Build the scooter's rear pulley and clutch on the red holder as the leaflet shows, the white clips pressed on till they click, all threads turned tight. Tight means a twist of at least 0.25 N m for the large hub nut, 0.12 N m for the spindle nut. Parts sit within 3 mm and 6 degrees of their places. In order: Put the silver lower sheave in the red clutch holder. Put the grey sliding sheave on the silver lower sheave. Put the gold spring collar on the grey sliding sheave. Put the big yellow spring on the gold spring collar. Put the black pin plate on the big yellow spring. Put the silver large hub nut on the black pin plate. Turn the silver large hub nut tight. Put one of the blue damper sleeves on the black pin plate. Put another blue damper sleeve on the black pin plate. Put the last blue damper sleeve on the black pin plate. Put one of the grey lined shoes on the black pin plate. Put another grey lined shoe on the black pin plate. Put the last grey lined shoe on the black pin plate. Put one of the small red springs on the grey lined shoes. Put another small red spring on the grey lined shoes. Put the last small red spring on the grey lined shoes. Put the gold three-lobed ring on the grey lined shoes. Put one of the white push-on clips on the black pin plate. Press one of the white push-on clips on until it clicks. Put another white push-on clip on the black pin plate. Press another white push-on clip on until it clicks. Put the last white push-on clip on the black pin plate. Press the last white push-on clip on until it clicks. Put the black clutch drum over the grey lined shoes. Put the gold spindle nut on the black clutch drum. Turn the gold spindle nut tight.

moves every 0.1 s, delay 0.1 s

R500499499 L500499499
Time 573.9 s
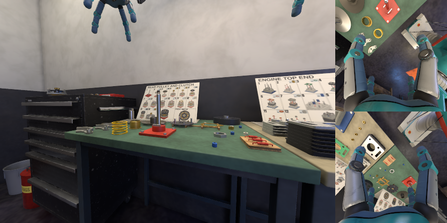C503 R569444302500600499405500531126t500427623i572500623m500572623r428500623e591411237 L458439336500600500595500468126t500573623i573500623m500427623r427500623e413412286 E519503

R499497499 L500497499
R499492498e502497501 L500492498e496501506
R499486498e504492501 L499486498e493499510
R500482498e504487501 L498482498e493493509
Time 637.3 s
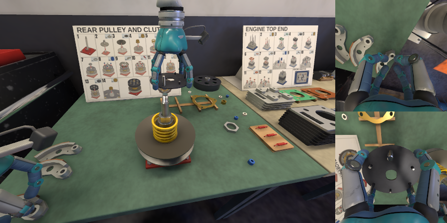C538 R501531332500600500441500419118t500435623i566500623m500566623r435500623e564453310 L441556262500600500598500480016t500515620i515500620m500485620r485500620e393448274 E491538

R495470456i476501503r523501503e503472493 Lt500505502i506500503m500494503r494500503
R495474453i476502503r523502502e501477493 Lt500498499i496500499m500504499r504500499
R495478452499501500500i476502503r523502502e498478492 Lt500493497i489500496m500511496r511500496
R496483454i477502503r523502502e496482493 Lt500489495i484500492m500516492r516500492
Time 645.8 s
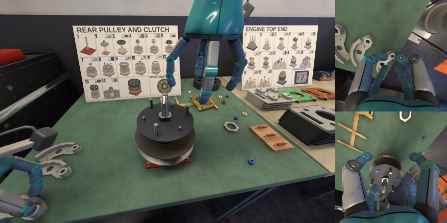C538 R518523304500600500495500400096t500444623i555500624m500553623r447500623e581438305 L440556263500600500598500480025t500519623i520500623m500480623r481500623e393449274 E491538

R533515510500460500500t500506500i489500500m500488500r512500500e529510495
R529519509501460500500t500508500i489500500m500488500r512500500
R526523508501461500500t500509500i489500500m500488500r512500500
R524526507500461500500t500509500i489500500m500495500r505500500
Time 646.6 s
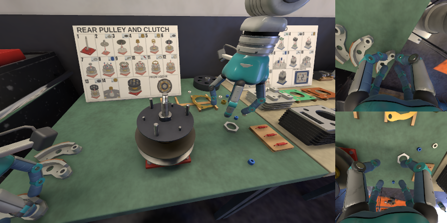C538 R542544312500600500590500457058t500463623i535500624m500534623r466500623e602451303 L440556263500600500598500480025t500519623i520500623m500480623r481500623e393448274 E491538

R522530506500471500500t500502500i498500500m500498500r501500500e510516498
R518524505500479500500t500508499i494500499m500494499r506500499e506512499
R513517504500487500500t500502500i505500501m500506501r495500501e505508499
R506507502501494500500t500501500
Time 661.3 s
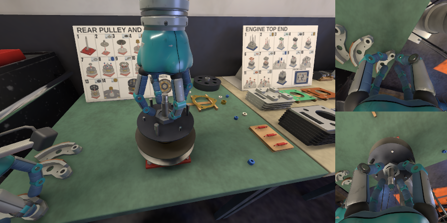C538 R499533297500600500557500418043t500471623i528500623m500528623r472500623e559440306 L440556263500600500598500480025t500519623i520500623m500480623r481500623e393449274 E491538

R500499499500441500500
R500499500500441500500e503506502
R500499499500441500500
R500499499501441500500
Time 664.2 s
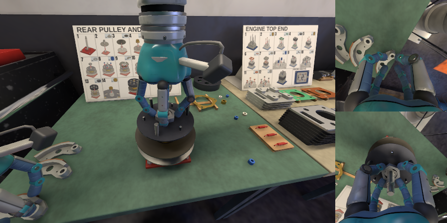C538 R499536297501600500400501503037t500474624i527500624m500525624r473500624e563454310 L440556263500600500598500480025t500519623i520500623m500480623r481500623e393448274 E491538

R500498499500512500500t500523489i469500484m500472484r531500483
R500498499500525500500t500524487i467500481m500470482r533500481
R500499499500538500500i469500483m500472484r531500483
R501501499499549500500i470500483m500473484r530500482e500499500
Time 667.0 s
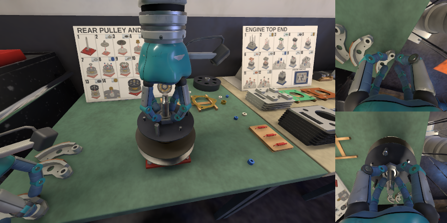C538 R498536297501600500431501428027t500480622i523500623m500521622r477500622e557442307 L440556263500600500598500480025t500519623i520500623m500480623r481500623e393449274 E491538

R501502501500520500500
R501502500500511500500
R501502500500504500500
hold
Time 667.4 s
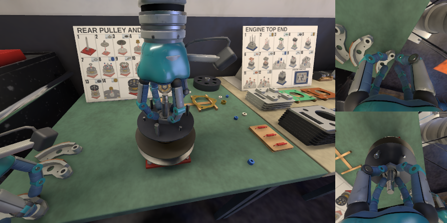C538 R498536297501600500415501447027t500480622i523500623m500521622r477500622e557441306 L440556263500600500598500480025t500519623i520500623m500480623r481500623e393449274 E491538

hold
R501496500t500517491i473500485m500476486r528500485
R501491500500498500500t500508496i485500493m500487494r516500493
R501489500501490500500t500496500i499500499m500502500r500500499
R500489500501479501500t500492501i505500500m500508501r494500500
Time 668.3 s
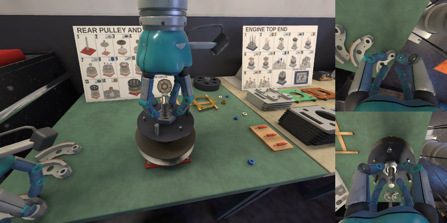C538 R498532297500600500452500412041t500472623i527500622m500527623r473500623e559442307 L440556263500600500598500480025t500519623i520500623m500480623r481500623e393449274 E491538

R501499499501440500500e503506502
R500499499501441500500
R500499499500441500500
R500500499500441500500
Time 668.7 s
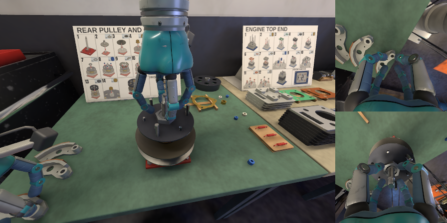C538 R499532297500600501537501407043t500472623i528500623m500528623r472500623e561445308 L440556263500600500598500480025t500519623i520500623m500480623r481500623e393449274 E491538

R500499499500441501500e502504501
R500499499500441500500
R500499499501441500500
R500499499500440500500
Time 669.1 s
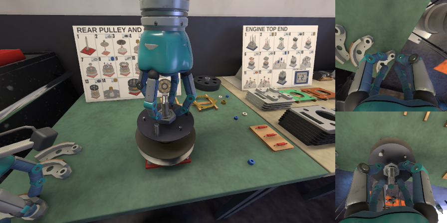C538 R499533297500600500595500470043t500472623i528500623m500528623r472500623e562447309 L440556263500600500598500480025t500519623i520500623m500480623r481500623e393449274 E491538

R501499499500441500500
R500499499500441501500
R500499499500440501500e502504501
R500499500500441500500
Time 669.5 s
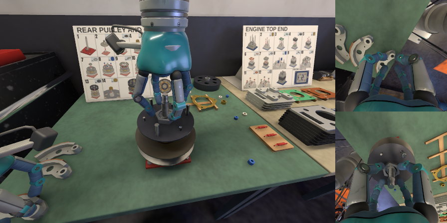C538 R499533297499600499583501556043t500472623i528500623m500528623r472500623e564450309 L440556263500600500598500480025t500519623i520500623m500480623r481500623e393449274 E491538

R500499500501441500500
R500499499501440500500
R501498499500441500500
R500498499500441500500e499501500
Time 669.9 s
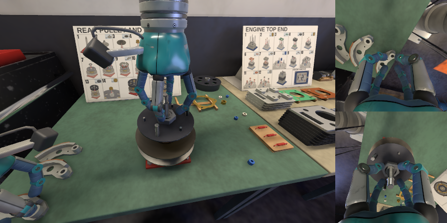C538 R499533297500600500509500600043t500472623i528500623m500528623r472500623e564452310 L440556263500600500598500480025t500519623i520500623m500480623r481500623e393449274 E491538

R500499499500441500500
R500499499500441500500
R500499499500441500500
R500499500501442501500
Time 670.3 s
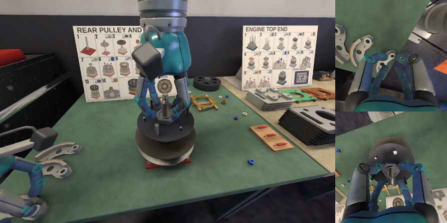C538 R499533297501600499429501570043t500472623i528500623m500528623r472500623e564454310 L440556263500600500598500480025t500519623i520500623m500480623r481500623e393449274 E491538

R500499499500453501500e500501500
R500499499500466500500
R500500499500481500500
R500503499500492500500
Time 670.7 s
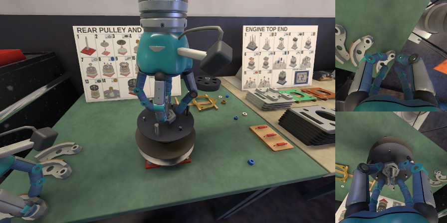C538 R499533297501600500400501507043t500472623i528500623m500528623r472500623e564454310 L440556263500600500598500480025t500519623i520500623m500480623r481500623e393449274 E491538

R500507499
R500509499
R500506499
hold
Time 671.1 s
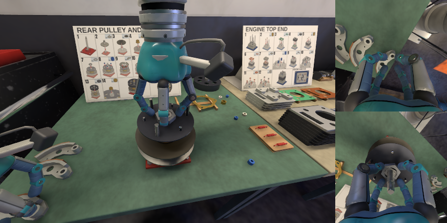C538 R498536297501600500400501500043t500472623i528500623m500528623r472500623e564456310 L440556263500600500598500480025t500519623i520500623m500480623r481500623e393449274 E491538

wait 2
Rt500505500i496500500m500496500r504500500
R500498499
R500497499500501500500t500499500i496500500m500496500
R500498499500502500500t500499499i495500500m500501500r504500500
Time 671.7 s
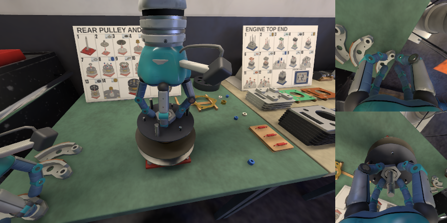C538 R499537297501600500400501500040t500473624i526500623m500527623r474500623e564457310 L440556263500600500598500480025t500519623i520500623m500480623r481500623e393449274 E491538

R500498499500505500500t500506498i495500498m500495498r505500498
R500499500500511500500t500516494i484500493m500483493r516500493
R500499500500525500500t500522491i475500487m500473487r526500487
R500499499500539500500i476500488m500475488r524500489
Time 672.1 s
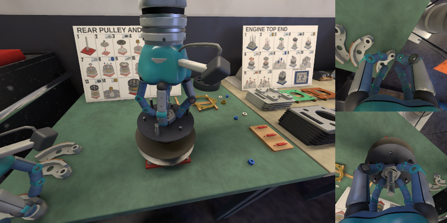C538 R499536297501600500400501509038t500474623i524500623m500525623r476500622e564457310 L440556263500600500598500480025t500519623i520500623m500480623r481500623e393449274 E491538

R501501499500550499500t500514494i480500490m500480490r519500491
R501501499500556500500t500515493i479500489m500478489r521500489e497498499
R500501499500558500500t500516492i478500488m500477488
R500501499500560500500t500517492i477500488m500476488r523500488
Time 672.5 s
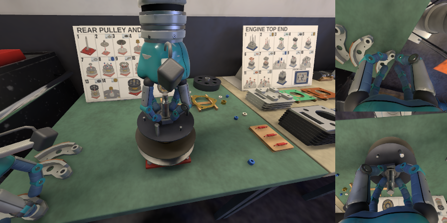C538 R498535297501600500429501570031t500478622i521500622m500522622r478500622e564455310 L440556263500600500598500480025t500519623i520500623m500480623r481500623e393448274 E491538

R500501498499560500500i476500487m500475487r524500487
R500501498499560500500t500518491i475500486m500474486r525500486
R500502498500560500500t500519490i474500485m500473485r526500485e499498500
R499502498500560500500t500520490i473500484m500472484r527500484
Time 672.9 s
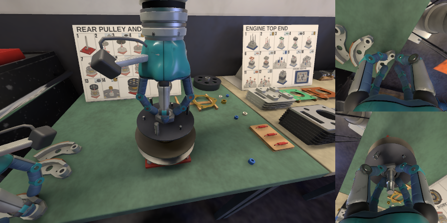C538 R499535297500600499510501599031t500478622i521500622m500522622r478500622e564455310 L440555263500600500598500480025t500519623i520500623m500480623r481500623e393448274 E491538

R499502498499559500500
R499502499499560500500
R499502499500560500500e499498500
R499502499500560500500
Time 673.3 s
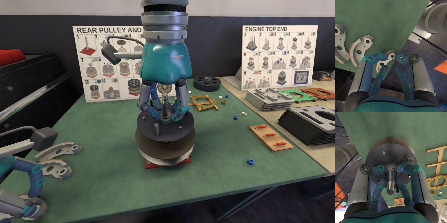C538 R499536297500600499584500554031t500478622i521500622m500523622r478500622e564454310 L440556263500600500598500480025t500519623i520500623m500480623r481500623e393449274 E491538

R498502499500559500500
R498502499500560500500e496497499
R498502499500560500500
R499502500500559500500
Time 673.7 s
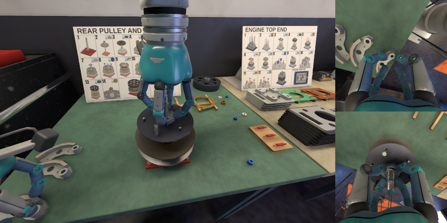C538 R499536297500600500595500469031t500478622i521500622m500523622r478500622e563453310 L440556263500600500598500480025t500519623i520500623m500480623r481500623e393449274 E491538

R499502500500559501500
R499502500500559501500
R499502500499560500500
R499502501499560500500e496497499
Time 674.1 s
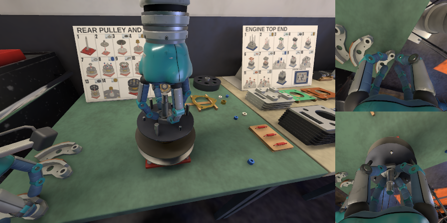C538 R499536297499600501536501407031t500478622i521500622m500523622r478500622e563452310 L440556263500600500598500480025t500519623i520500623m500480623r481500623e393449274 E491538

R499502501500560500500
R500502500500558500500
R500502501500550500500
R500502501500540500500
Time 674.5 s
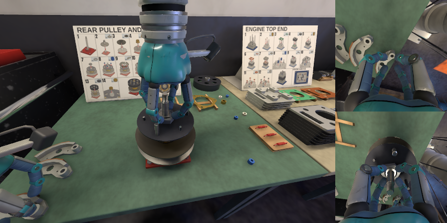C538 R499536297500600501451501413031t500478622i521500622m500522622r478500622e561450309 L440556263500600500598500480025t500519623i520500623m500480623r481500623e393448274 E491538

R500502501500530500500
R500502500500521500500
R500502500500512500500
hold
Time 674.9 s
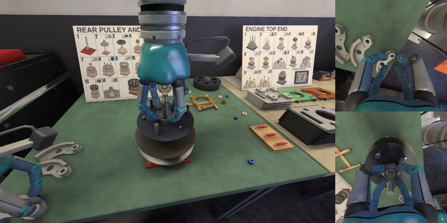C538 R498536297501600501417501445031t500478622i521500622m500522622r478500622e561449309 L440556263500600500598500480025t500519623i520500623m500480623r481500623e393448274 E491538

hold
R501496500t500519490
R501491500500499500500t500514494i480500490m500479490r520500490
R500489500500490500500t500503498i495500497m500494497r505500497
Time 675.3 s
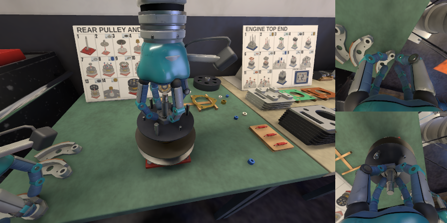C538 R499535297501600501415501448031t500478622i521500622m500522622r478500622e561449309 L440556263500600500598500480025t500519623i520500623m500480623r481500623e393448274 E491538

R500488500500479501500t500494501i506500501m500505501r495500501
R501494499500464501500t500487504i515500505m500513504r486500505
R500499499500451500500t500490503e502502501
R500500500501444500500
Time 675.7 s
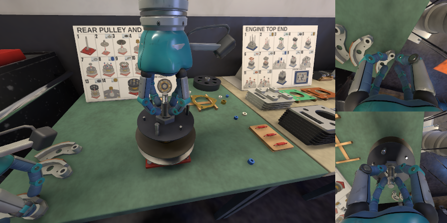C538 R498532297500600500435500424033t500475622i522500622m500522622r478500622e563448309 L440556263500600500598500480025t500519623i520500623m500480623r481500623e393448274 E491538

R500499499501442500500i502500500
R501499498500441500500
R501499499500441500500
R500499500500441500500e502503501
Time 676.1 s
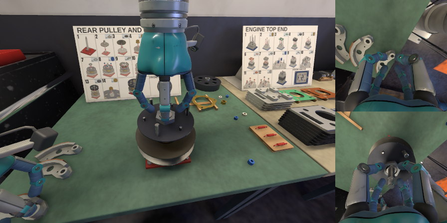C538 R499533297500600500515500401043t500472623i528500623m500528623r472500623e563451309 L440556263500600500598500480025t500519623i520500623m500480623r481500623e393449274 E491538

R500499499501441500500
R500499499501440500500
R500499499500440500500
R500499500500441501500
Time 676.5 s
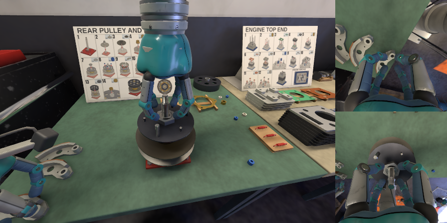C538 R499533297500600501586500450043t500472623i528500623m500528623r472500623e564452310 L440556263500600500598500480025t500519623i520500623m500480623r481500623e393449274 E491538

R500499499500442501500e501501500
R501499499500441500500
R500498499500440500500
R500498499500440500500
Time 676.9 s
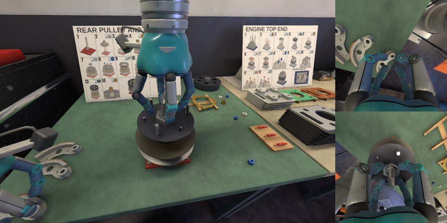C538 R499533297499600499594501535043t500472623i528500623m500528623r472500623e565453310 L440556263500600500598500480025t500519623i520500623m500480623r481500623e393449274 E491538

R500499500501442500500
R500499499501449501500
R500499499500458500500e500499500
R500501499500468500500
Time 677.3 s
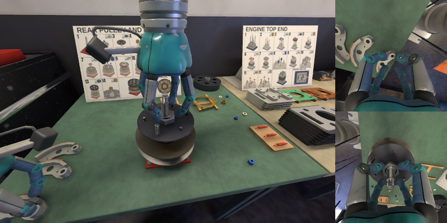C538 R498533297500600500536501593043t500472623i528500623m500528623r472500623e565455310 L440556263500600500598500480025t500519623i520500623m500480623r481500623e393449274 E491538

R500503499500477500500
R500507499500488500500
R500509499500496500500
R500506499
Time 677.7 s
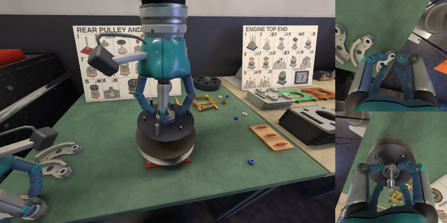C538 R499535297500600499501501600043t500472623i528500623m500528623r472500623e565456310 L440556263500600500598500480025t500519623i520500623m500480623r481500623e393449274 E491538

hold
hold
hold
Rt500505500i495500500r506500500
R500498499
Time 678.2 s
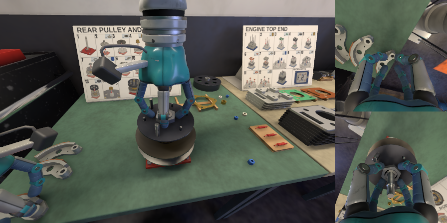C538 R498537297500600499501501600043t500472623i528500623m500528623r472500623e564457311 L440556263500600500598500480025t500519623i520500623m500480623r481500623e393449274 E491538

Rt500501500i495500500
R500498500500501500500i495500500r501500499
R500498500500506500500t500503499i498500499m500498499r504500498
R500498500500512500500t500521491i475500487m500474488r528500486
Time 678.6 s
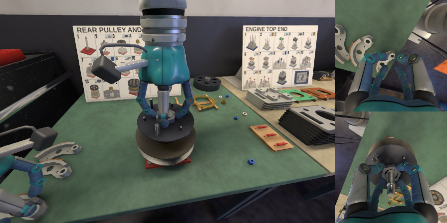C538 R499537297500600499502501600043t500472624i524500624m500529623r474500624e564457311 L440556263500600500598500480025t500519623i520500623m500480623r481500623e393449274 E491538

R500498500500525500500t500535479i459500468m500457470r545500467
R500499500500538500500t500533479i459500468m500458470r544500466
R501502499500549500500t500528481i463500470m500462472r541500468
R501502498500556500500m500461472r542500467
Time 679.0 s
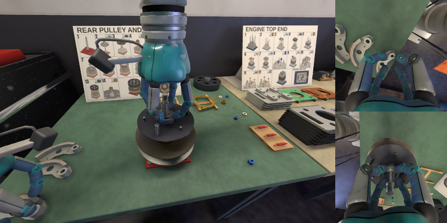C538 R498536297500600499545501590031t500479622i520500622m500524621r478500623e565457311 L440556263500600500598500480025t500519623i520500623m500480623r481500623e393449274 E491538

R500502498500559500500t500529480i462500468m500460470r542500465e500498500
R500502498500559500500t500530479i461500467m500460469r543500464
R500502498500560500500i460500466m500459468r543500463
R500502498499559500500t500531478i460500465m500458467r544500462
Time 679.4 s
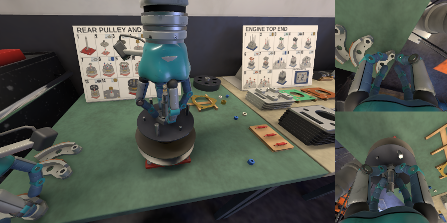C538 R499536297500600500597500523031t500479622i520500622m500524622r478500623e564456310 L440556263500600500598500480025t500519623i520500623m500480623r481500623e393449274 E491538

R499502498499552500500t500531477i459500463m500458465r545500460
R499502498500543500500e498499500
R499501498500534500500t500532475i458500461m500457463r545500458
R499501498500526500500t500533475i458500460m500456462r546500457
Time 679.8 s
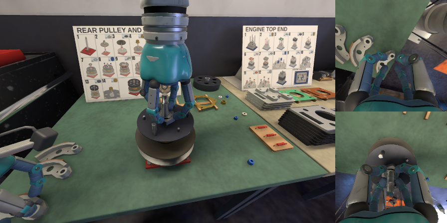C538 R499536297500600500588501453031t500479622i520500622m500524622r478500623e564456310 L440556263500600500598500480025t500519623i520500623m500480623r481500623e393449274 E491538

R499501498500522500500t500533474i457500459m500456461r546500456
R499501498500521500500t500534473i457500457m500455459r547500454
R499501498500521500500
R499501498500521501500t500535472i456500455m500454457r547500452
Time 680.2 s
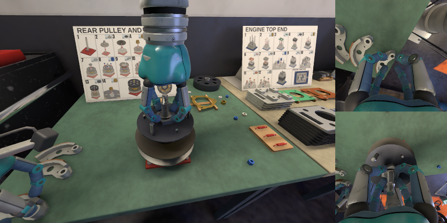C538 R499536297500600501568501426031t500479622i520500622m500524622r478500623e564456310 L440556263500600500598500480025t500519623i520500623m500480623r481500623e393449274 E491538

R499501498500521501500t500535471i456500454m500454456r548500451
R499501499500521500500t500536470i455500452m500454454r548500449
R498501499500521500500e498500500
R499501499500522500500t500537468i455500450m500453452r548500447
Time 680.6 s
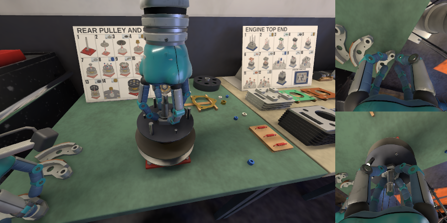C538 R499536297500600501542501409031t500479622i520500622m500524622r478500623e564456310 L440556263500600500598500480025t500519623i520500623m500480623r481500623e393449274 E491538

R499501499500522500500
R499501499500521500500
R499501499500521501500
R499501499500521500500e499499500
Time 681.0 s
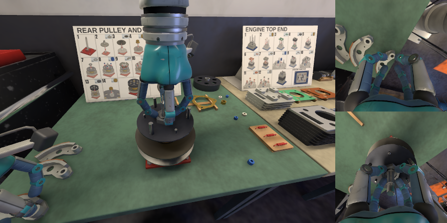C538 R499536297500600501513501401031t500479622i520500622m500524622r478500623e564455310 L440556263500600500598500480025t500519623i520500623m500480623r481500623e393449274 E491538

R498501499500517500500
R498501499500512500500
R499501500500510501500
R500499500500498500500
